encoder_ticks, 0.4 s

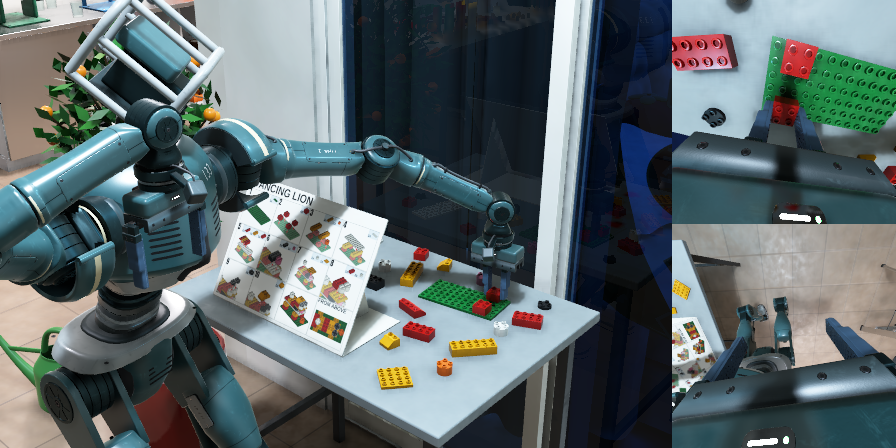R joints 130 54 -84 123 -48 107 -104, 279 -198 436, 0 0 -100, 1 -100 0, 110. L joints 75 62 -116 34 120 -63 -127, 425 658 29, 1 0 -100, -100 6 -1, 30. Torso joints 379. Base. Camera 1107 -982 988, -52 75 -41, 83 55 -3
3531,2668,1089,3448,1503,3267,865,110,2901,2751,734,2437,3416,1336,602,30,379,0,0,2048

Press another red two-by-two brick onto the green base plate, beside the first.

3530,2660,1087,3444,1502,3265,867,110,2844,2714,759,2366,3451,1345,564,0,379,0,0,2048
